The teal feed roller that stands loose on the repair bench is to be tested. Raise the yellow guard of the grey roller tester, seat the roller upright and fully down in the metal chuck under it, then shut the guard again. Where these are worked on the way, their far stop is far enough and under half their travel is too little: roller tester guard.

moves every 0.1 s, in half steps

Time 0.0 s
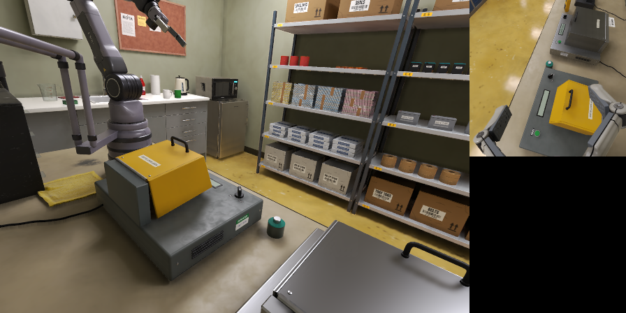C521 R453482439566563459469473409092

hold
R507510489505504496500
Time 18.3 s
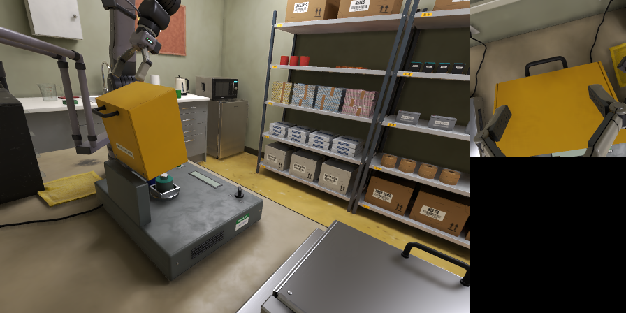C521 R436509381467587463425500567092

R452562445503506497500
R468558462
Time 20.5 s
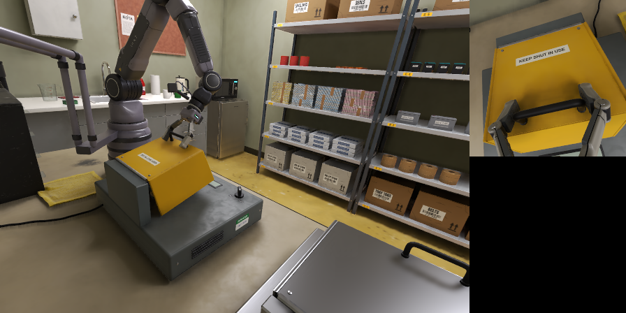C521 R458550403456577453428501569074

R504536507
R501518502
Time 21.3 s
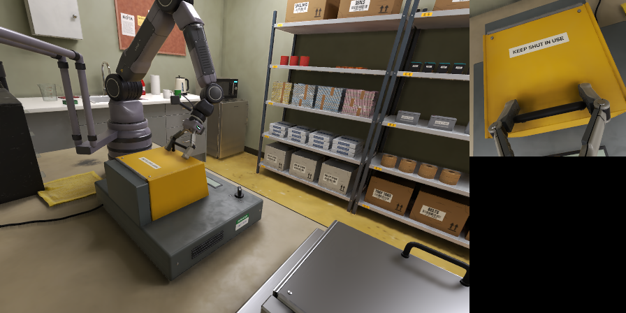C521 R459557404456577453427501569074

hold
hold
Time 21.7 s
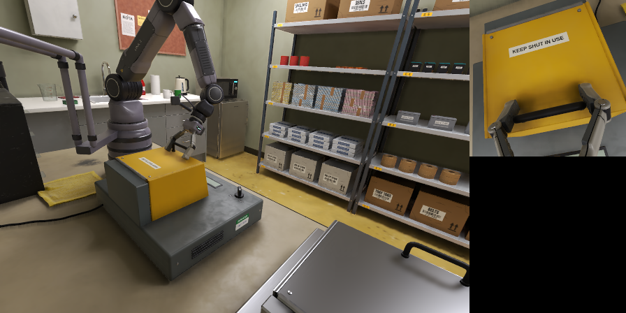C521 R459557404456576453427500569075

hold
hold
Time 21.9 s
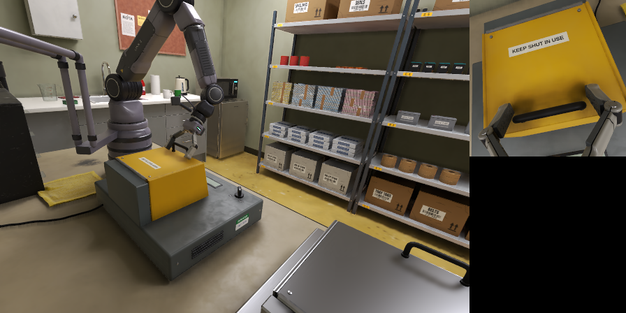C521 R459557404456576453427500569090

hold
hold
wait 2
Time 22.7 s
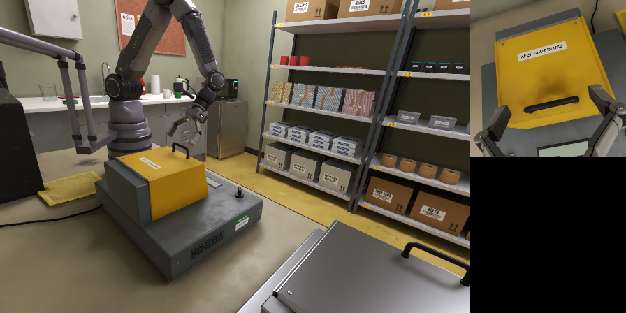C521 R461546406456576453427500569092

R506464506
R503488503
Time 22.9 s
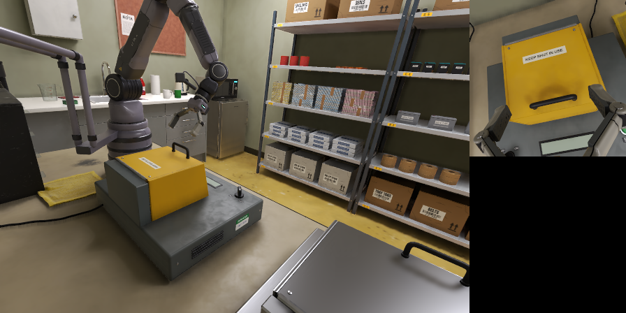C521 R462542407456576453427500569092

hold
hold
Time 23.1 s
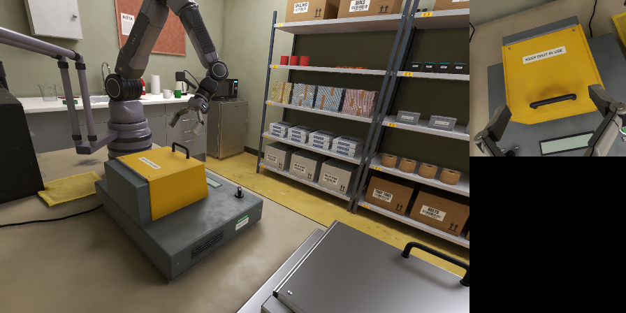C521 R462542407455576453427500569092

hold
hold
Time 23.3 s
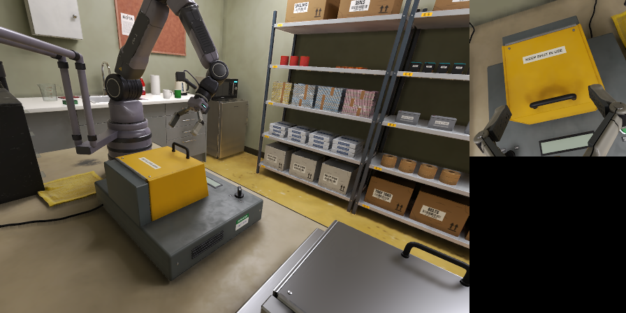C521 R462542407455576453427500569092

hold
hold
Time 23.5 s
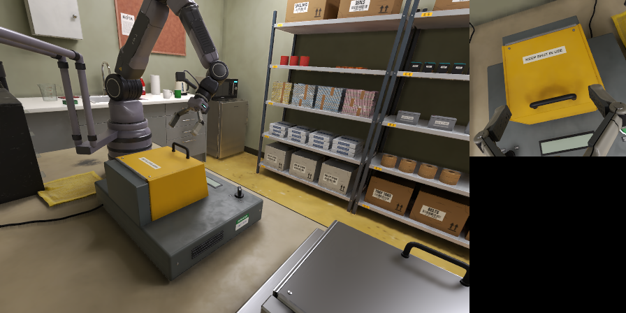C521 R462542407455576453427500569092

hold
hold
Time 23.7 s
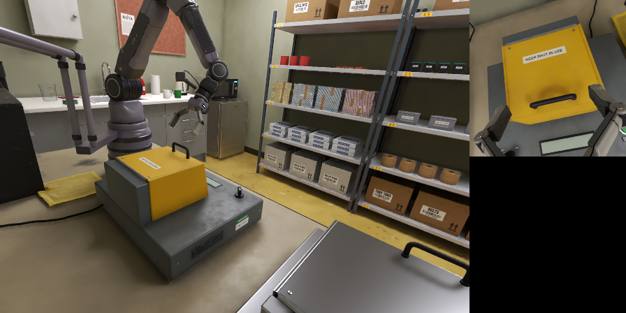C521 R462542407455576453427500569092

done
